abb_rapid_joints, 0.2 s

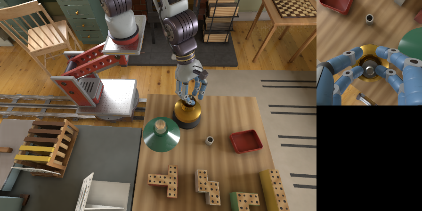R joints 52 25 113 0 18 90, 641 -471 190, 25 -32 -92, -79 -62 0, 20, tips 18 -17 147, 18 19 147, -18 18 147, -18 -19 147. Torso joints 429. Base. Camera 567 -815 702, -9 51 -86, 100 7 -6
MoveAbsJ [52.0,25.3,113.2,-0.2,17.8,90.2], vmax, fine, tool0;
g_MoveTo 19.7;
Set_thumb [18.0,-17.2,147.1];
Set_index [18.4,18.6,146.8];
Set_middle [-18.4,18.2,146.8];
Set_ring [-18.4,-18.7,146.7];
Set_torso [429.5];
Set_base [0.0,0.0,0.0];

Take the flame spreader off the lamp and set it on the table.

MoveAbsJ [51.9,25.3,113.2,-0.2,17.8,90.3], vmax, fine, tool0;
g_MoveTo 10.0;
Set_thumb [18.0,-11.1,147.1];
Set_index [18.4,13.5,146.8];
Set_middle [-18.4,12.2,146.9];
Set_ring [-18.4,-13.7,146.7];
